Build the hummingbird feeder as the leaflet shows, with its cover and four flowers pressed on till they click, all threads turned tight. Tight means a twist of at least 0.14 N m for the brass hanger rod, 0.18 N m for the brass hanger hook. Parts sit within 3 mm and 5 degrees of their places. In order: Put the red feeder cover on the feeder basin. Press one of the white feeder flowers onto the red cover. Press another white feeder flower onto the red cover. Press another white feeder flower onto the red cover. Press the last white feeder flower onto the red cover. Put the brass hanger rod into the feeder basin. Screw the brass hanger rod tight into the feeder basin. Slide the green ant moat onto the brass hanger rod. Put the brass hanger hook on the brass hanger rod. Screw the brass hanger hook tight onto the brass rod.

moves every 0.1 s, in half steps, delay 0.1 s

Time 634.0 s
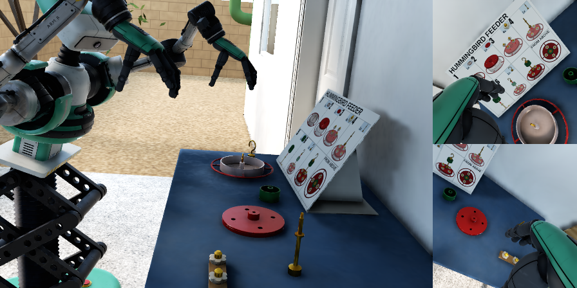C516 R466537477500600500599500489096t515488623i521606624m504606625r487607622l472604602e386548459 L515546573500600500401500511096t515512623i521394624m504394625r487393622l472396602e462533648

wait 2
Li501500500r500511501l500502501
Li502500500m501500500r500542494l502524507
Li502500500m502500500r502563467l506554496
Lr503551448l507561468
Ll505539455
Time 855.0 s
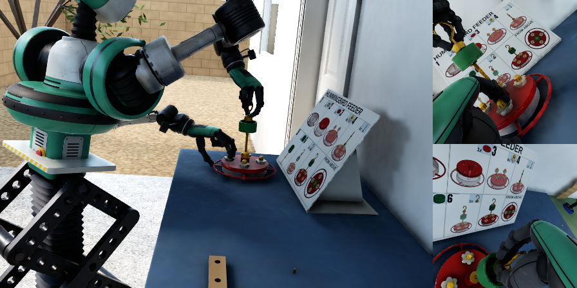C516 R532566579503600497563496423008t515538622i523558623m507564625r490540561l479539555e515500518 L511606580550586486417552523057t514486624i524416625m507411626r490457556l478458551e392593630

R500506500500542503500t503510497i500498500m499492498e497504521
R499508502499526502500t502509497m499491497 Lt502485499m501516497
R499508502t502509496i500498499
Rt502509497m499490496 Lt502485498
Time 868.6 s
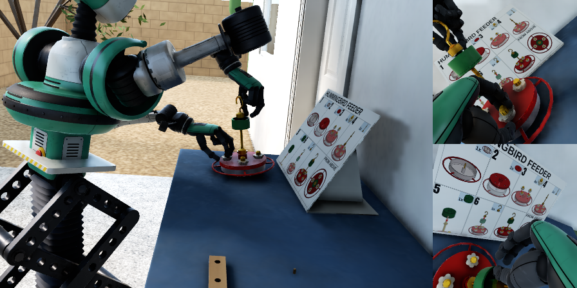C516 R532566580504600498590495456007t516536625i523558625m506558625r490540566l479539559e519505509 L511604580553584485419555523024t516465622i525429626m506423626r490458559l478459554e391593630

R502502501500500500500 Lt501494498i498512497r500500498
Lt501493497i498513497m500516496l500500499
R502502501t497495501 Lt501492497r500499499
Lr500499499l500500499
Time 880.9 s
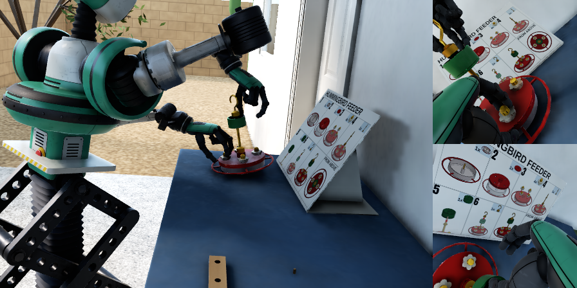C516 R532566580503600498590496456047t516515625i523577625m506577626r490540566l479539559e519506509 L510604581551585486418553523051t515483626i525418627m506417626r490460560l479460555e391593630

R516502500t499499499 L503490500i498494499m500490499r500500502l500500502
R517502499t500506500 L498492499m500498500l500500502
R518504500t500508500r500499500 L498490499r500500502
R520504501t500508500 L498486499r500500502l501500501
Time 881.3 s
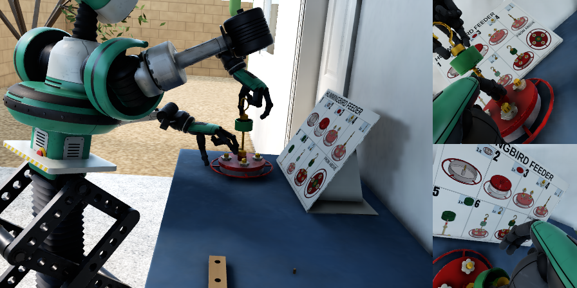C516 R536567580503600498590496456054t514508624i523577625m506577626r490541566l479539559e519506508 L511604581549586486417551523090t515506625i524400626m507402626r490460564l478460558e393592631

R521504500t500507500 L500486500
R518504500t500506499 L500484500m499495499
R518502500t500502500 L498482499t500499500m499494499l500501500
R517498502 L498478499m500493499
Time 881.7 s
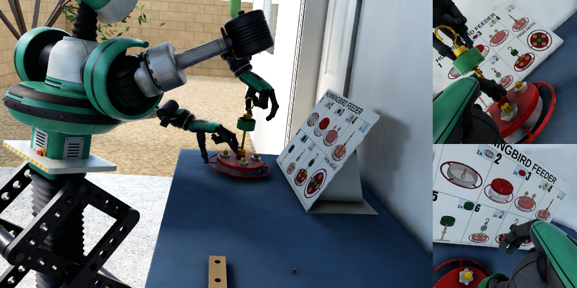C516 R540568580503600498590497456046t515516624i523577625m506577626r490540566l479539559e520507508 L511602581549586486417550523089t515506624i523401626m507404626r490460566l479460559e393592631

R516494503t500499500 L498476499m500492498
R516484506t500499500 L498474499
R513474506r500500501 L498476499m500491498
R509462505t502500500 L497482500m501490498
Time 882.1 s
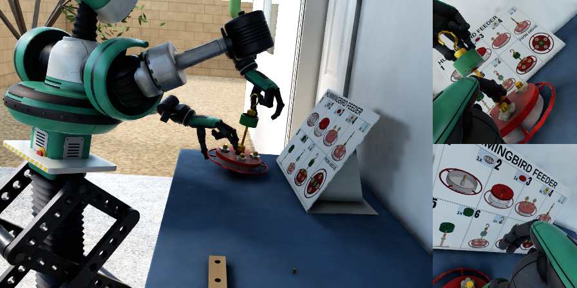C516 R544566580503600498590497456047t513516624i523577625m506577626r490540565l479539559e520508508 L511598581548587486417550523089t515506624i523401626m506404625r490460566l479461559e395591632

R506452505t503501500e490480502 L497488500m501491499
R502452504t502501500
R499462502
R500480500t500501500 Lm500503500
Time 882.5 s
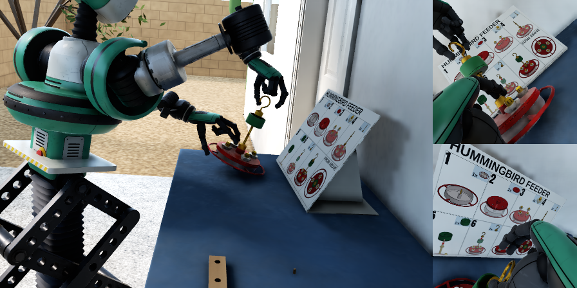C516 R546557581503600498590497456047t515516624i523577625m506577626r490540566l479539559e518504509 L511595581549586486417551523093t515506624i523401626m506395624r490460566l479461559e395590632

R500492500 Lm500506501
hold
hold
R500500500 L500500500
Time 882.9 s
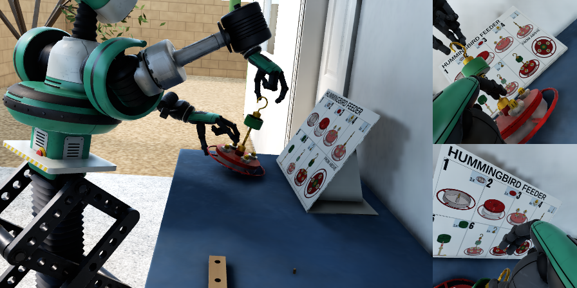C516 R546554581503600498590496456046t515516624i523577625m506577626r490540566l479539559e518504509 L510595581549586486417551523092t515507624i523401626m506400625r490460566l479461559e395590632

hold
Lt500498501
L501500498
hold
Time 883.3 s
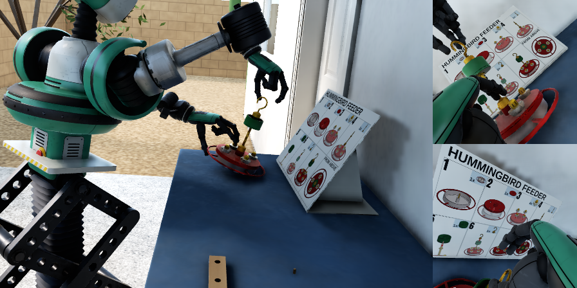C516 R546554581503600498590496456046t515516624i523577625m506577626r490540566l479539559e518504509 L511595581549586486417551523091t515507624i523401626m506400625r490460566l479461559e395590632

Lt500497500
Lt500497500
hold
R500492500t500495500i500505500m500505500
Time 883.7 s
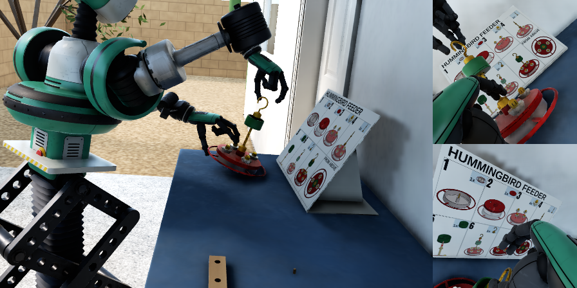C516 R546554581503600498590496456046t515516624i523577625m506577626r490540566l479539559e518504509 L511596581549586486417551523090t515505625i523401626m506400625r490460566l479461559e395590632

R500478500t500492500i500508500m500508500
R500466500 L497502500500500497500
R498460499i500503500 L494504500500500494500
R496462499500496500500 L492508501497500492500t499500500
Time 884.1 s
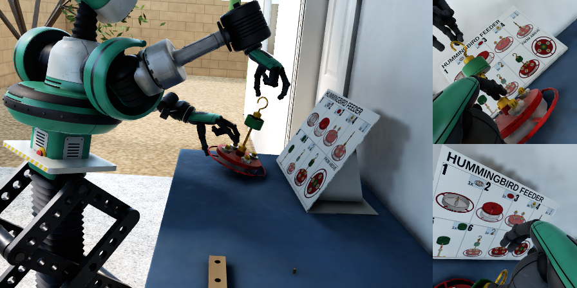C516 R546551582503600498590496456057t515511624i523583625m506583626r490540566l479539559e517503509 L511596581550586486417552523089t515505624i523401626m506400625r490460566l479461559e394590632

R493468499500488500500 L489512501496500489500
R487476499500478500500e494490479 L486516504498500487500
R480484499500464500500e496494468 L485516502496500486500
R473490498500452500500 L486514501496500486500
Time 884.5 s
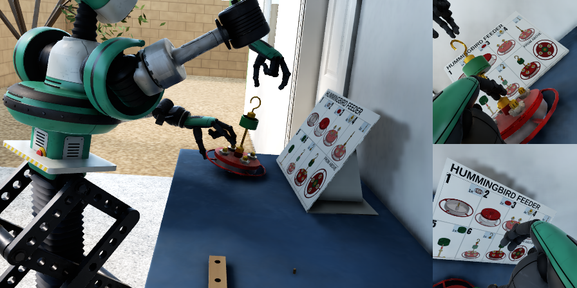C516 R545544581503600499592496462061t515509624i523585625m506585626r490540566l479539559e516501506 L509598581555582485421558522090t515506624i523401626m506400625r490460566l479461559e388593631

R466496497500442500500 L487512499496500489500
R463500497500434500500 L487510499498500493500t500498501
R460502497502428501500 L486510501500500494500
R460504497502426501500e501536435 L487508502
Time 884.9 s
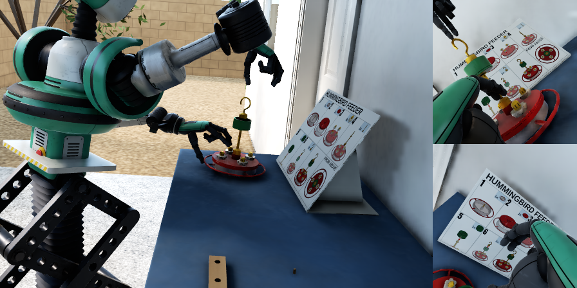C516 R538542581504600500600496505061t515509624i523585625m506585626r490540566l479539559e517504495 L506601581563576482427565520092t515507624i523401626m506400625r490460566l479461559e382596629

R459506496500428500500e499536438 L486506501498500499500
R460508497500432500500e498536448 L486504501t500500499
R464512498500438503500 L486500501t500501499
R472514499500448503500 L487496502
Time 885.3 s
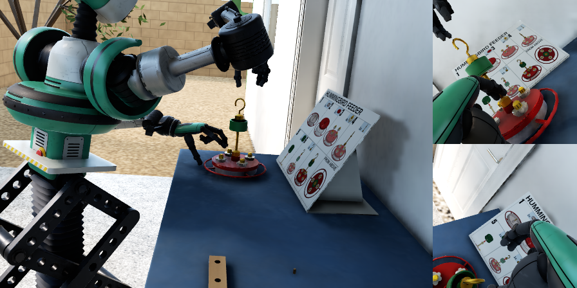C516 R529544581504600501583496556061t515509624i523585625m506585626r490540566l479539559e517511483 L503602582564574482428567520089t515505625i523401626m506400625r490460566l479461559e378597628

R479516497500460503500 L490492502500500503500t500501500
R486516498502472501500 L492486501502500504500
R492514501502482501500 L494478500502500507500
R494512500 L497476500502500510500
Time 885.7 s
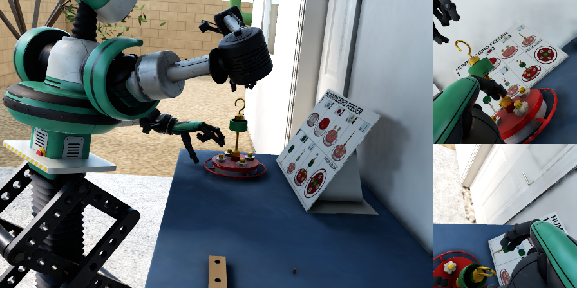C516 R524547581503600503562496579061t515509624i523585625m506585626r490540566l479539559e517518477 L501600582563575482427566520090t515506624i523401626m506400625r490460566l479461559e377596629

R498508499500498500500 L500476500502500510500
L501482498502500507500
hold
hold
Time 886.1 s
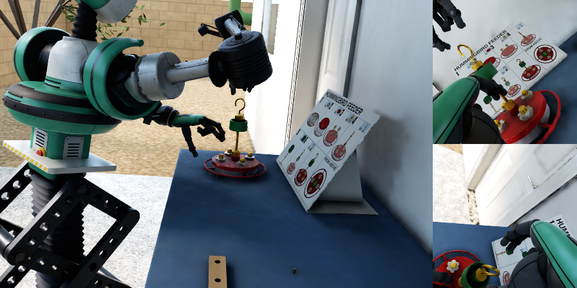C516 R524549581503600503558496581061t515509624i523585625m506585626r490540566l479539559e517519476 L500596582559579484424561521090t515506624i523401626m506400625r490460566l479461559e380594632

hold
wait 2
R497498500
hold
hold
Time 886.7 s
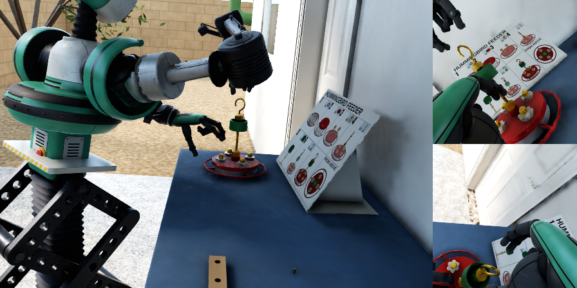C516 R523549581503600503559496581061t515509624i523585625m506585626r490540566l479539559e517519476 L500596582558580484423561521090t515506624i523401626m506400625r490460566l479461559e380594632

hold
L493472508502508501500
L488440516502514501500
L485414527500520503500
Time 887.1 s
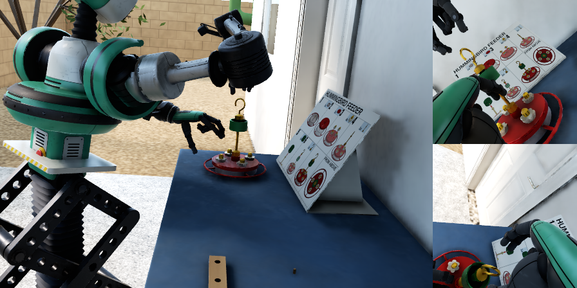C516 R523549581503600503559496581061t515509624i523585625m506585626r490540566l479539559e517519476 L499592583557580482424560524090t515506624i523401626m506400625r490460566l479461559e381592634

L482402532500524503500
L481402537500526503500
L483414541500526503500
L486444546502524504500
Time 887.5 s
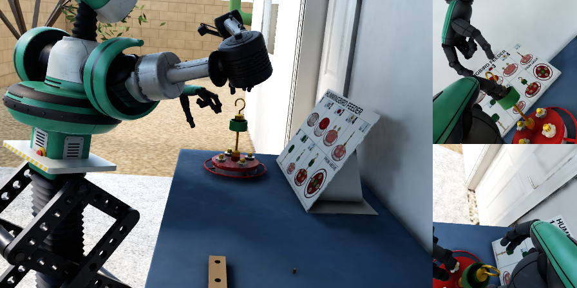C516 R523549581503600503559496581061t515509624i523585625m506585626r490540566l479539559e517519476 L496575588553581475427559536090t515506624i523401626m506400625r490460566l479461559e382573648

L492478549502520504500
L503522548502516504500
L517556541503514505500
L534580527503518505500
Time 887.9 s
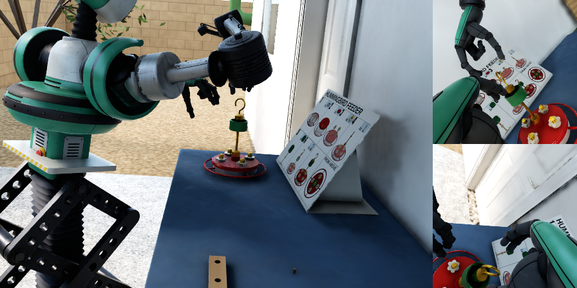C516 R523549581503600503559496581061t515509624i523585625m506585626r490540566l479539559e517519476 L494570598546583469432556547090t515506624i523401626m506400625r490460566l479461559e380565652

L552588513503522505500
R501500498 L568580495503530505500
L575562481505534504500
L562546475504528501500
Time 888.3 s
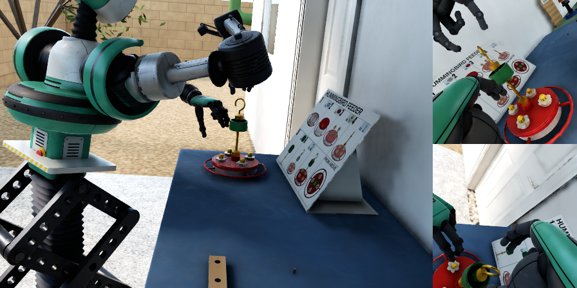C516 R523549581503600503559496581061t515509624i523585625m506585626r490540566l479539559e517519476 L506589600535585461441552562090t515506624i523401626m506400625r490460566l479461559e392573646

L544536480504520501500
L522520490
hold
L498500499501500498500
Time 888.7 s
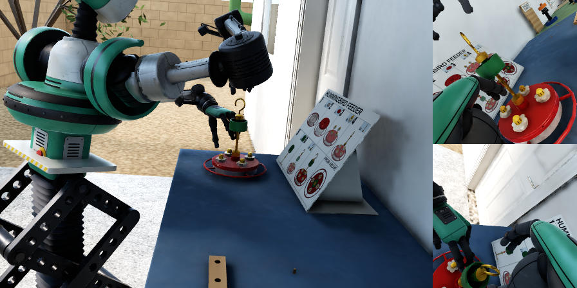C516 R524549581503600503559496581061t515509624i523585625m506585626r490540566l479539559e517519476 L514595597529586459449550570090t515506624i523401626m506400625r490460566l479461559e407575639

hold
L500500500500500500500
Lt500497500i500502500m500503500
R501502498 L499510502t500495500i500504500m500505500
R503508497 L499522502t500495500m500505500e497504500
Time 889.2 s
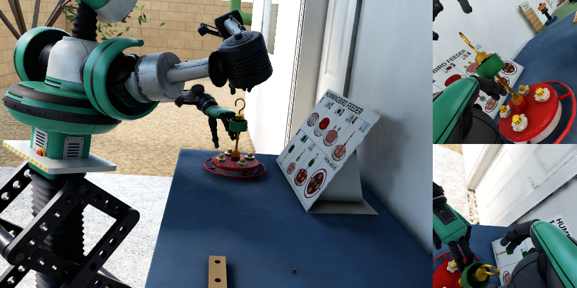C516 R523549581503600503559496581061t515509624i523585625m506585626r490540566l479539559e517519476 L514595597530586459449550570089t515505624i523401626m506401625r490460566l479461559e407575639

R503516497 L499532502t500495500i500503500m500505500
R503522497 L499534502t500495500i500503500m500505500
R501528498 L500530500t500495500i500503500m500505500
R498532499 L500524500t500496500i500503500m500505500
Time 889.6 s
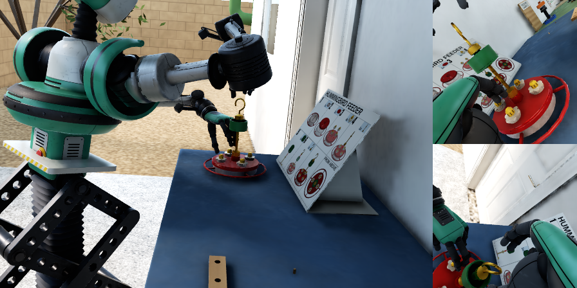C516 R524551580503600503559496581061t515509624i523585625m506585626r490540566l479539559e517521475 L514601597530586459449550570078t515499624i523405626m506407625r490460566l479461559e407577638

R498532499 L500514500t500496500i500503500m500505500
R498534499 L500508500t500496500i500503500m500505500
R498532499 Lt500496500i501503500m500505500
R500530500 Lt500496500i501503500m500499500
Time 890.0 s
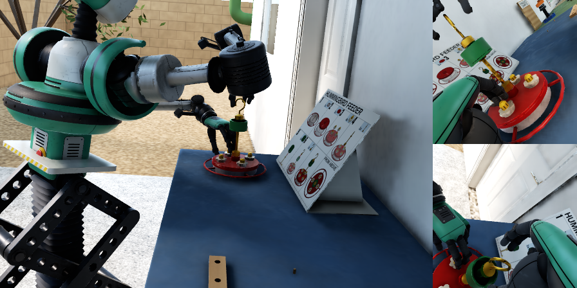C516 R524559580503600503559496581061t515509624i523585625m506585626r490540566l479539559e517523474 L514605597530586459449551570067t515493624i523410626m506413625r490460566l479461559e407578637

R500526500e498500496 Lt500496500i500503500m500499500
R500520500 Lt500501500i500503500
R498514499 Li500499500
R498512499 Lt500496500i500501500m500503500r500500499
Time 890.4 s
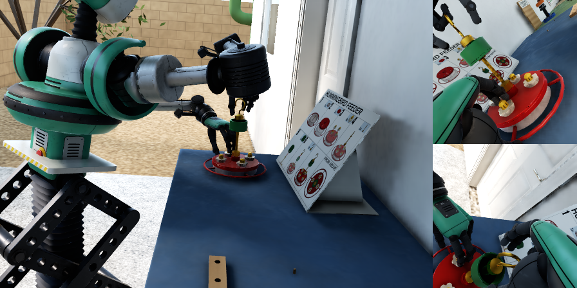C516 R524565580503600503559496581061t515509624i523585625m506585626r490540566l479539559e517524474 L514605597530586459449550570063t515491624i524412626m506412625r490460566l479461559e407578637

R500508500 Lt500490500i499503500m500505500r500500497l500499498
R500506500 Lt501485499i499506500m500507499l501500497
L500502500t501486499i499506500m500507499r500500497l501499497
L498506499t501486499i499507500m500508499r500500497l501499498
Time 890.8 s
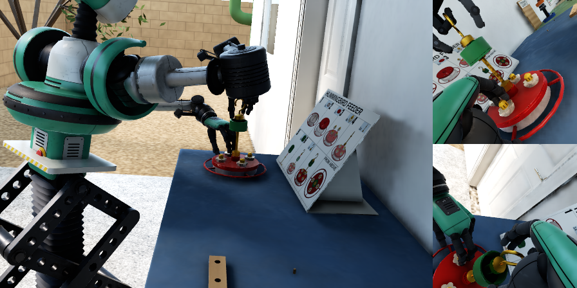C516 R524567580503600503559496581061t515509624i523585625m506585626r490540566l479539559e517525474 L514605597530586459449550570060t515488625i524413626m506413625r490460564l479461557e407578637

L498510499i499508500m500509499r500500497l500500498
L500514500r500500497l500500498
Lr500500497l500500498
Li499509500l500499498
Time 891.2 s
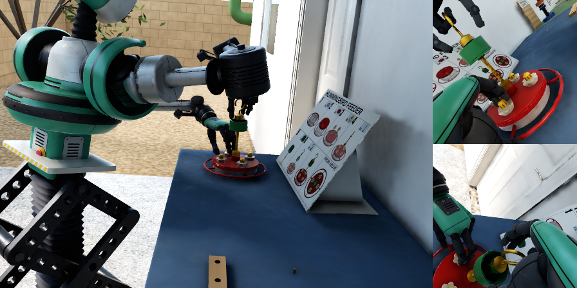C516 R524567580503600503559496581061t515509624i523585625m506585626r490540566l479539559e517525474 L514606597530586459449550570058t515487625i524413626m505414625r490460560l479460555e407578637

Lr500499497l500499498
Ll500499498
hold
Lm501509499r499499499l500499499
R502500501
Lr499498499
hold
R503500500
hold
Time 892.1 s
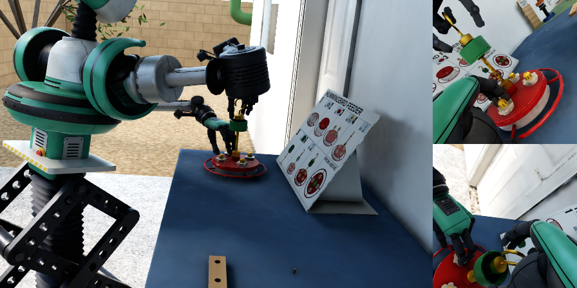C516 R524567580503600503559496581061t515509624i523585625m506585626r490540566l479539559e517525474 L514606597530586459449550570058t515487625i525413626m506414625r490457556l478458551e407578637

hold
hold
hold
hold
hold
Li498509500
hold
hold
hold
hold
hold
hold
hold
hold
Lm501509499
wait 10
Li497509500
hold
hold
hold
R502502501500500503500t500506500i500495500m500495500
Rt500511500i500490500m500490500
R502504501t500513500i500488500m500488500
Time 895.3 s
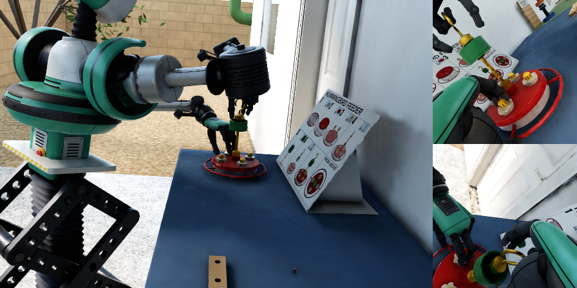C516 R524567580502600503559496581059t515509624i523584625m506584626r490540566l479539559e517525474 L514606597530586460449550570058t515487625i524413626m506414625r490457556l478458551e407578637

Rt500511500i500488500m500487500
R502504501t500510500i500488500m500487500
R502506501t500509500i500488500m500487500
R500506503t499510500i500489500m500494500
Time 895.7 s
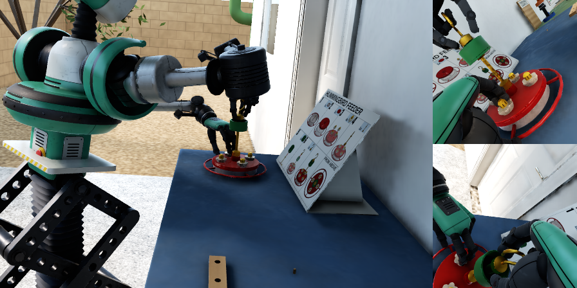C516 R524568580502600503559497581029t516524624i523568625m506568626r490540566l479539559e517525474 L514606597530586460449550570058t515487625i524413626m506414625r490457556l478458551e407578637

R500504503t499509500i500495500m500499499
R500504500t500506498i499497499m500495498r500500499
R500506500t502520493i498491496m499487495r500500497l500501498
R502506501t504531486i497484493m499481492l501500497
